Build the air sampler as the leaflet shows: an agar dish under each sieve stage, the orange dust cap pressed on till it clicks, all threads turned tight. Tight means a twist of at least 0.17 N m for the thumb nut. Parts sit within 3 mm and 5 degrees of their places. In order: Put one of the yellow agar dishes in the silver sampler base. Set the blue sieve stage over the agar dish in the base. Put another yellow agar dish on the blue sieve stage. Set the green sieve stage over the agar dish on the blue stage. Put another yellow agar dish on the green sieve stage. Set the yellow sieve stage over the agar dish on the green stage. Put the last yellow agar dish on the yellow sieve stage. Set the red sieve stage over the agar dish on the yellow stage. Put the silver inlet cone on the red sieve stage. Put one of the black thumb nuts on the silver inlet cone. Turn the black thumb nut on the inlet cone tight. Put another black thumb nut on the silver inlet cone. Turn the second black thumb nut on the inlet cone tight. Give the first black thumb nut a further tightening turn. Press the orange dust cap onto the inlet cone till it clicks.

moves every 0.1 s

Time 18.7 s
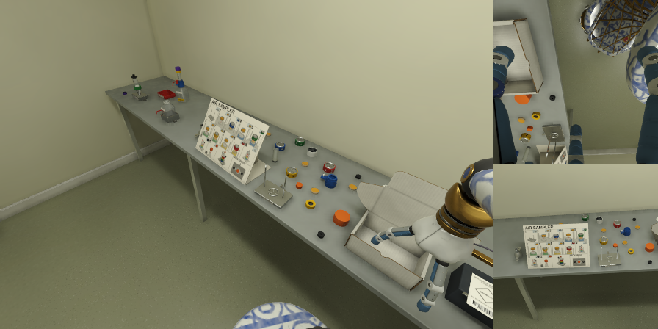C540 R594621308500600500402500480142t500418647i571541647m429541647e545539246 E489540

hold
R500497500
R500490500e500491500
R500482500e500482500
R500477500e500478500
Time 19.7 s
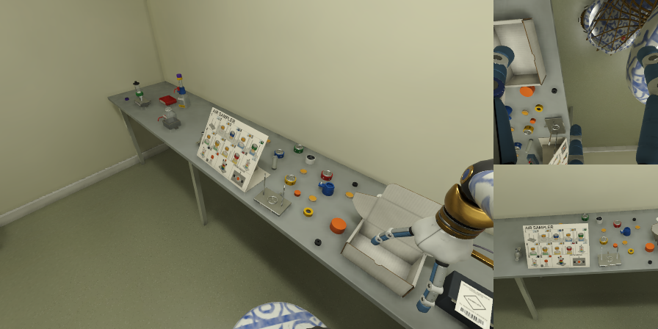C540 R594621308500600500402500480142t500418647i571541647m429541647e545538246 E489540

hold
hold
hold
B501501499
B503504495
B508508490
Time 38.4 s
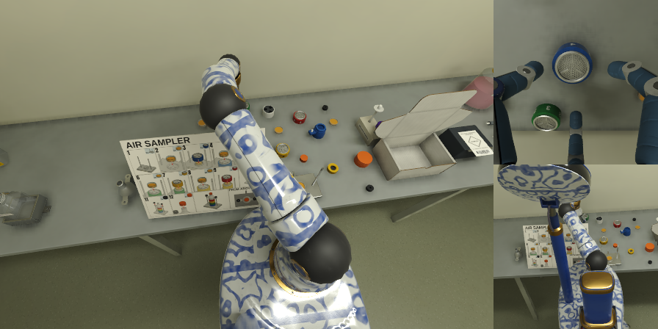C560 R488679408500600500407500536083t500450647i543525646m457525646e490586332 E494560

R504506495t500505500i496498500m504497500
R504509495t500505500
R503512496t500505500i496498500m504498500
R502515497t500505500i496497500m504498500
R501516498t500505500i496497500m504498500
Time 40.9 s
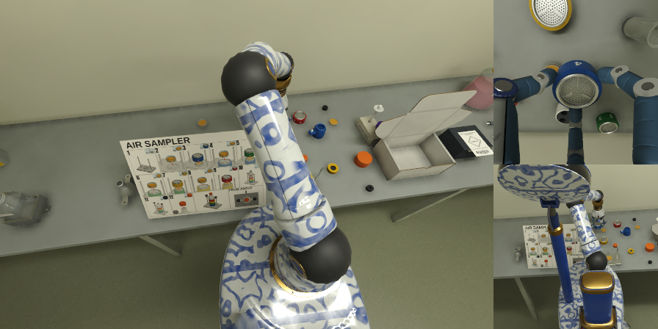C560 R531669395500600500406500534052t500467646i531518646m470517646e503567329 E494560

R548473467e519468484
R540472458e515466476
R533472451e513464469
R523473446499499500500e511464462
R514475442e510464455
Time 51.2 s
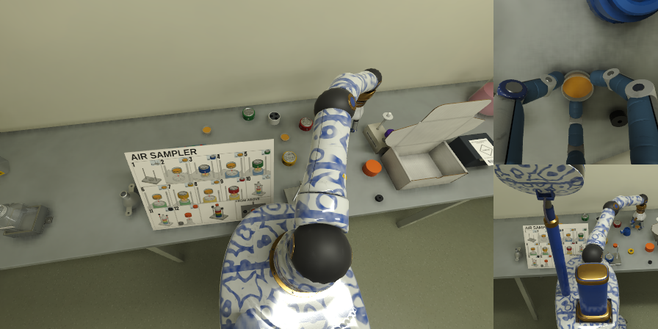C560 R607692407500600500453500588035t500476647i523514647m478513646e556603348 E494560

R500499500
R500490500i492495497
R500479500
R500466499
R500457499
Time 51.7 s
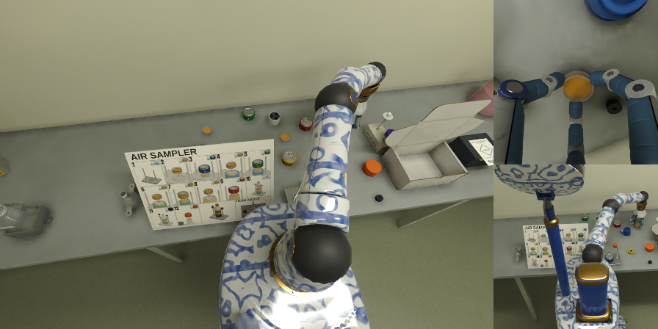C560 R607683407500600500453500588034t500477647i523514646m478513646e555597348 E494560

R500453500e494478495
R500455500t500508497i491494496m508495496
R500466500500500500500i490493496m509495496
R500477500t500509496i489493495m510494496
R500489500t500506498i493495497m506497498
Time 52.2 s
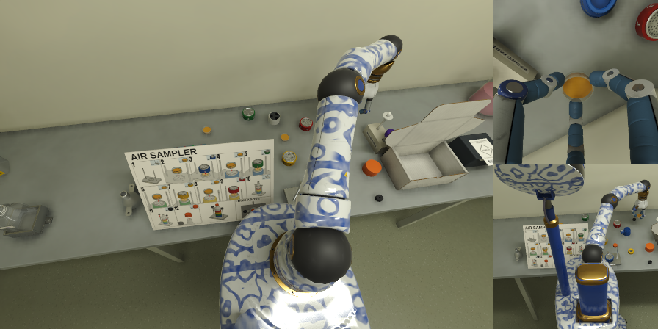C560 R606663407500600500453500588034t500477646i523513646m478513646e554587346 E494560

hold
hold
hold
B500501500
B502509500
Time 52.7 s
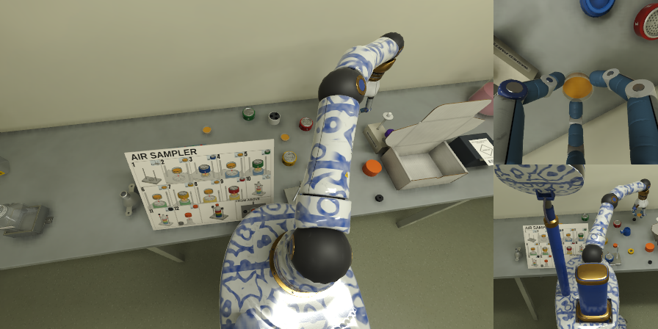C560 R606662407500600500453500588034t500477647i523513646m478513646e554587345 E494560

B505523500
B507537500
B508543500
B507540500
B505528501
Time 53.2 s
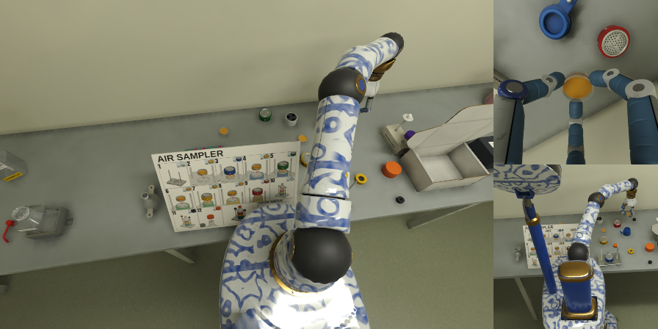C560 R607662406500600500453500588034t500477647i523513646m478513646e556587345 E494560

B503513500
hold
R502500500
hold
hold
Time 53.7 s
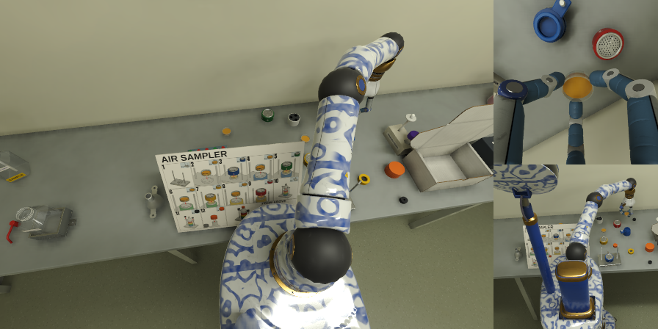C560 R607662407500600500453500588034t500477647i523513646m478513646e554587345 E494560

hold
hold
R496496487500498500500
R492492473500495500500
R486487457500491500500
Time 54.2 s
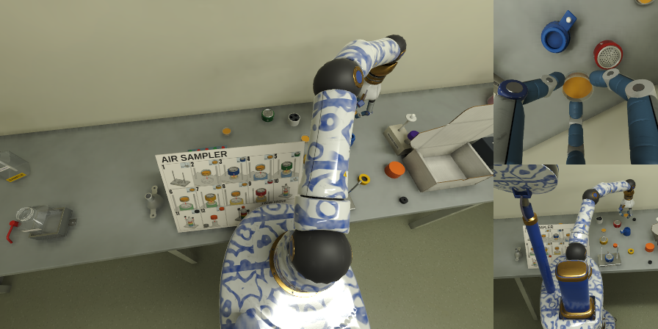C560 R604659399500600501448499585034t500477647i523513646m478513646e549581344 E494560

R482484445499487500500t500508497i491495497m508495497
R481482439499485500500i489494496m509495497e469451472
R480482437499483500500t500509496m509494496
R480483438499482500500
R481482437498481500500
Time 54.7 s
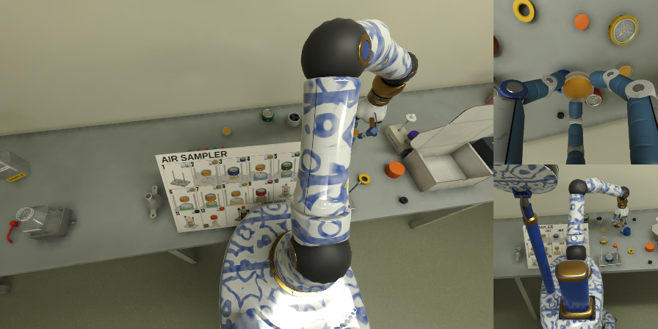C560 R594650366500600502425499566034t500478646i522514646m478513646e535553326 E494560

R481481437498481500500i490493496m510495496e488461451
R481482438499481500500e491463446
R481483438499483500500e497465437
R482485439498485500500
R485491450498488500500
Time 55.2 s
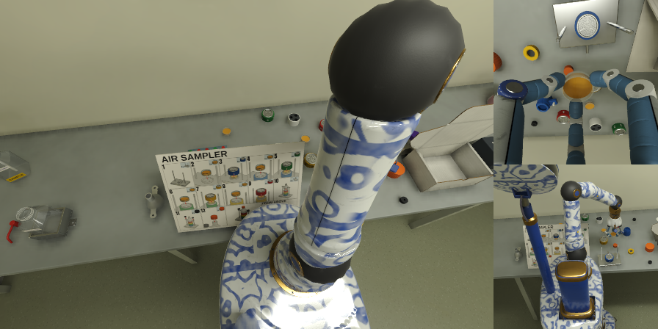C560 R584642332500600501408499539034t500478646i523514646m478513646e533533293 E494560

R488497461498491500500
R491504472498494500500
R495513484
R498516494
R499509500
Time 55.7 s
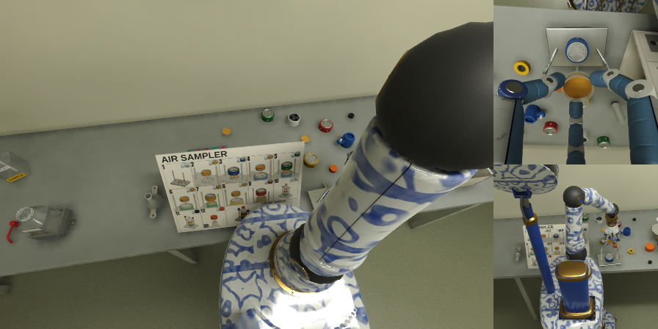C560 R581647322500600500405500533034t500478646i523514646m478513646e539529278 E494560

R501502500
hold
hold
hold
R500513500
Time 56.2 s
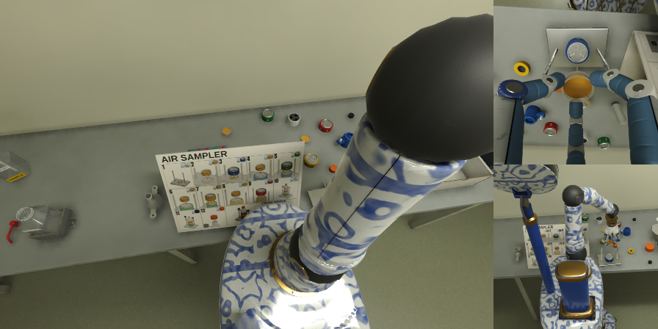C560 R581648323500600500405500532034t500478646i523514646m478513646e537530281 E494560

R500529501
R499544503
R500552501501501500500
R500546500e517520543
R500532499
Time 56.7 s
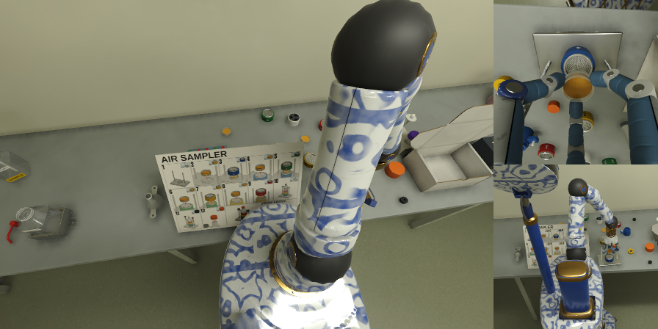C560 R580671323500600500406500533034t500478646i523514646m478513646e538539307 E494560

R499515500
R500503500
R500500500500500500500
hold
R500501500
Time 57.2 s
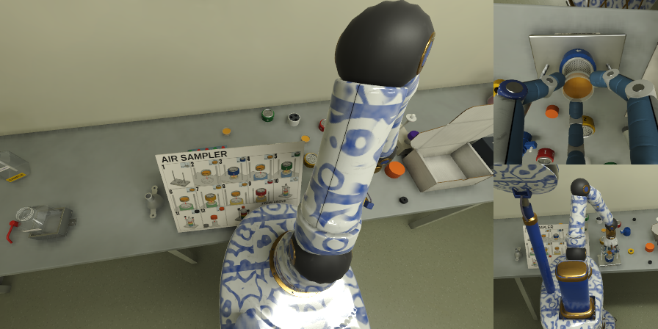C560 R580674323500600500406500533034t500478646i523514646m478513646e541541310 E494560

R499505500
R499511500
R500514500
R500513500
R499510500e512504503
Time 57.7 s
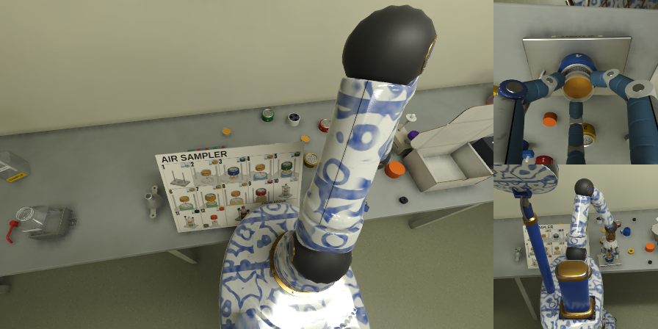C560 R580680323500600500406500533034t500478646i523514646m478513646e545544314 E494560

R500507500e512502500
R500505500e510501500
R500504500t500508497i489492495e508501500
hold
hold
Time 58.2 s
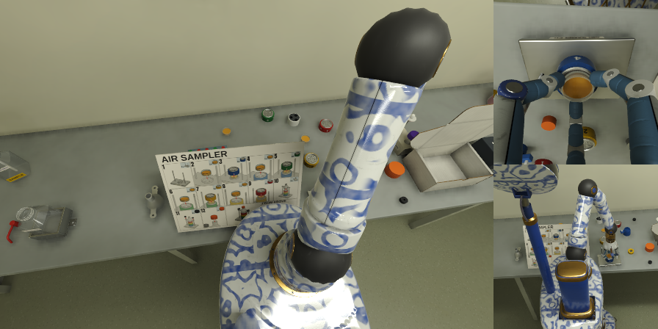C560 R580682323500600500406500533034t500477646i523513646m478513646e550544314 E494560

hold
R500500500
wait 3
Rt500505498i493496497m506497498
R500501500500499500500t500501500i499499500m501499500
Rt500499500i501500500m499500500e505499497
R500497500t500499500i501501500m499501500
R500487500t500498500i502501500m498501500
